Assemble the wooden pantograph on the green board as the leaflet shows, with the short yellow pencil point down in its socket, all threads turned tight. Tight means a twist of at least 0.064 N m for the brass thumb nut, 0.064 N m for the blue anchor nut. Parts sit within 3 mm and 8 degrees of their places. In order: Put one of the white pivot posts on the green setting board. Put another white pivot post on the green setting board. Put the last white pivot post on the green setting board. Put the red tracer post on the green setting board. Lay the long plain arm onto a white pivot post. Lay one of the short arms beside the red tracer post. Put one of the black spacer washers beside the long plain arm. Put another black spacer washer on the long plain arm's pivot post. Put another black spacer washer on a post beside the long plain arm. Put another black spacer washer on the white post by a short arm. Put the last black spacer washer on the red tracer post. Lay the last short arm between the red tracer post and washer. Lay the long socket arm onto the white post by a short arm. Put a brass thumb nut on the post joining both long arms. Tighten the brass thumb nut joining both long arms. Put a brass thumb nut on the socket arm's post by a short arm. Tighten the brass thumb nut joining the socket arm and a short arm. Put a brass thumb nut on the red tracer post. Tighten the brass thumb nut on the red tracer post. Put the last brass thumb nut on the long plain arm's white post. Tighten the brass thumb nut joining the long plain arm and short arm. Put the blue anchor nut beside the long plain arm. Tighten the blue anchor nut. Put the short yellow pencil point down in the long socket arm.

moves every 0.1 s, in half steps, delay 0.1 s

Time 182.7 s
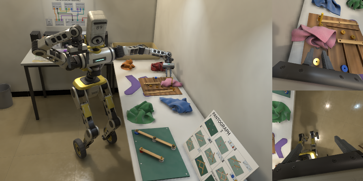C531 R416649570500600500421500439110e353627582 L589740725502570429400500497027e517686757

hold
L501500498
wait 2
L501502498
L500506494
L499508491
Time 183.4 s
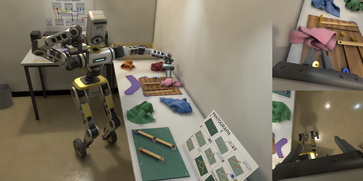C531 R416649570500600500421500439110e353627582 L589741723502569427400501497027e517687756

L499508491
L500508494
L501508492
L501508492
L501506492
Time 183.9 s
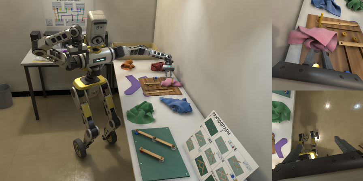C531 R416649570500600500421500439110e353627582 L589743721502569427400500497027e517687756

L501506492
L499508491
L499508491
L500506494
L500506494
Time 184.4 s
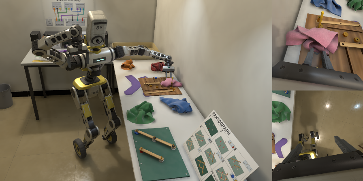C531 R416649570500600500421500439110e353627582 L589745719502569427400500497027e518687756

L501508492
L501508492
L500508494
L500508494
L501508492
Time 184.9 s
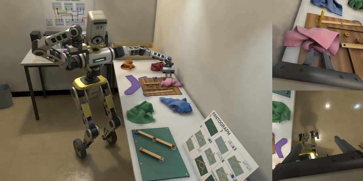C531 R416649570500600500421500439110e353627582 L589747717502569427400500497027e518688755

L500510496
L499510497
hold
L500500500500500500500
hold
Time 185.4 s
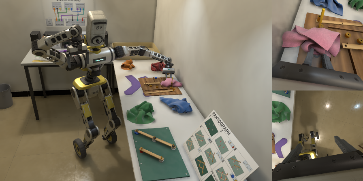C531 R416649570500600500421500439110e353627582 L589748715502568427400501497027e519688755

hold
L499500502
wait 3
L500502500
L500504500
L500506500499500502500
L500508500
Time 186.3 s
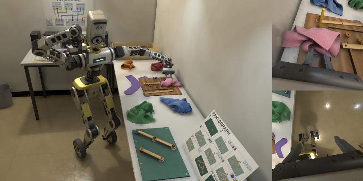C531 R416649570500600500421500439110e353627582 L589748715502568427400501497027e519688755

L500500500500500500500
hold
hold
hold
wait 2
L500502500500500500492
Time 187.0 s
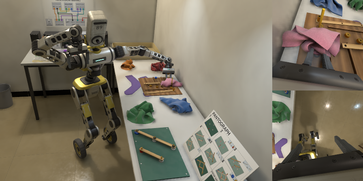C531 R416649570500600500421500439110e353627582 L589748716502568427400500497027e519688754

hold
L501502503
L501502503502500501497
hold
hold
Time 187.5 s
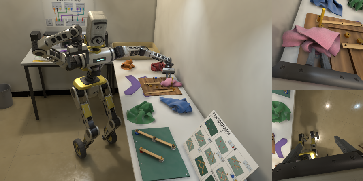C531 R416649570500600500421500439110e353627582 L589748716502568427400500497018e519688754

L500502500500500500496
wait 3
L498498510
L499496519
L501494526
L500494528
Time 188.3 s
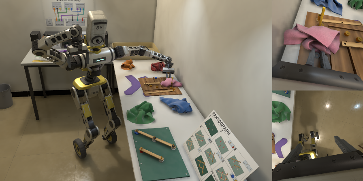C531 R416649570500600500421500439110e353627582 L589747719502568427400500497018e519688755

L499488530
L499480530
L500470528
L500464523
L498464521
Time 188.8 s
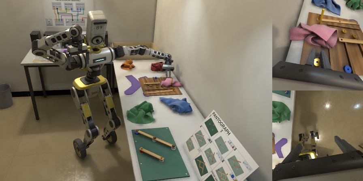C531 R416649570500600500421500439110e353627582 L589742726502568427400500497018e519686755

L499466515
L499478508
hold
hold
hold
L483492511517500500500
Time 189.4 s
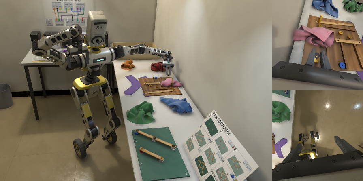C531 R416649570500600500421500439110e353627582 L588736729502568427400500497018e518684757

L461480524534500500500e447486544
L440468535551500500500e431476553
L428464537560502500500e433464547
L414466523552510499500e431464540
L400470504535520498500e424474535
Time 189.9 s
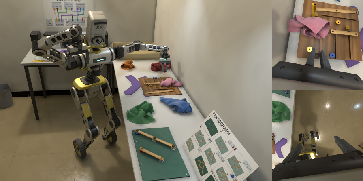C531 R416649570500600500421500439110e353627582 L575730736502591459400501498018e500677768

L392478491526524499500e429480528
L391484484524526499500e431482523
L399490478520532499500e445486515
L411494476515542501500e458490510
L432500476507556505500e484492502
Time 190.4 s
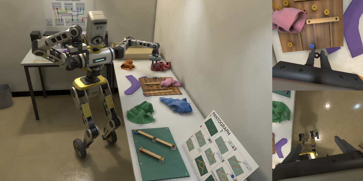C531 R416649570500600500421500439110e353627582 L550725733498598481402502519018e485673773

L453504478499568508500e502500501
L465508480495574509500e511508500
L467508481493576508500e514506497
L469508480493576508500e519504496
L471510480493574508500e526502495
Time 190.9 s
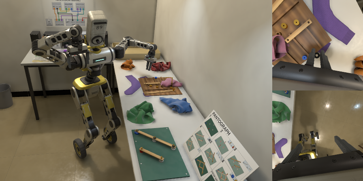C531 R416649570500600500421500439110e353627582 L537726728484598487431499572018e485673774

L477512481495574507500e531500493
L484512481495574507500e536498490
L491512479498574510500e549480484
L495514479503574514500e565476476
L502516479505574515500
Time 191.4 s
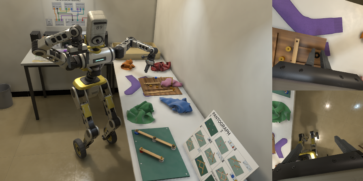C531 R416649570500600500421500439110e353627582 L531729722470595501499499600018e498670770

L508518479506572513500
L512518479506572513500
L514518480506574513500
L517518483504568512500
L522520487504562512500
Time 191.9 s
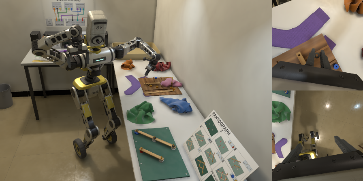C531 R416649570500600500421500439110e353627582 L534733717467591526558498582018e512670762

L533528491508546512500
L545538496512532509500
L545540500510522506500
L538534502507516505500
L523522500506510502500
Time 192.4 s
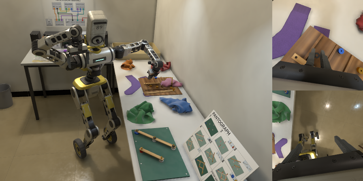C531 R416649570500600500421500439110e353627582 L544742715472584545585501552018e526673749

hold
L502500501
hold
hold
hold
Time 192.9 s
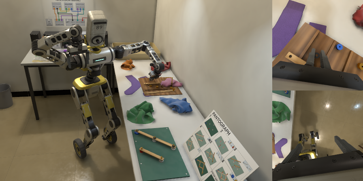C531 R416649570500600500421500439110e353627582 L546744715473583548587500549018e527673748

L500508500
L500516500
L500516500
L500512500
L500508500
L500506500
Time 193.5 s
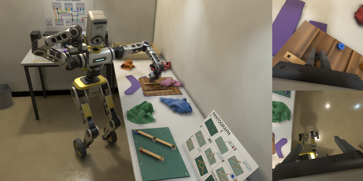C531 R416649570500600500421500439110e353627582 L546747715473583548587500549018e528674747

hold
hold
hold
L500500500500500500510
L500500500500500500509
hold
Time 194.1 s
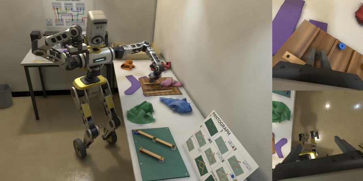C531 R416649570500600500421500439110e353627582 L546748715473583548587500549028e528674747

hold
L497490501
L494472500498498499500
L477456500494490498500
L451444498488480493500e457492550
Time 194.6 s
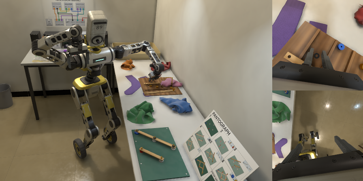C531 R416649570500600500421500439110e353627582 L545745715473584547587500550027e527673748

L444446502487464489500
L454460508488448487500
L469472514492438488500
L479480516494432489500
L485482518494430487500e441498537
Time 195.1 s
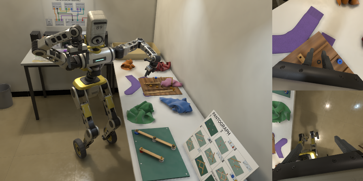C531 R416649570500600500421500439110e353627582 L534733717468591528563498578027e513670761

L488484521494430487500e434502537
L492484521494430487500e434502532
L497484520496430488500e435502529
L502486518498430489500
L508488518500430489500
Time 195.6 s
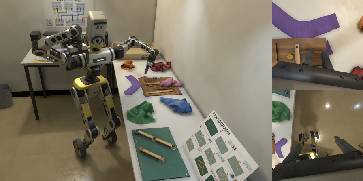C531 R416649570500600500421500439110e353627582 L531728722471596500496499600027e493670771

L514488520501430492500
L518490520505430493500e469500507
L523492519507428494500e474504507
L528492517505428493500
L531492519505428493500
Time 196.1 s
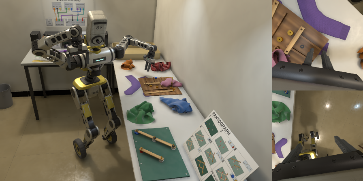C531 R416649570500600500421500439110e353627582 L535726727481598488440499580027e485670773

L531494519507430494500e489496502
L536496518504432495500
L545498517499434497500
L561504519492442499500
L585512520480452501500e537520493
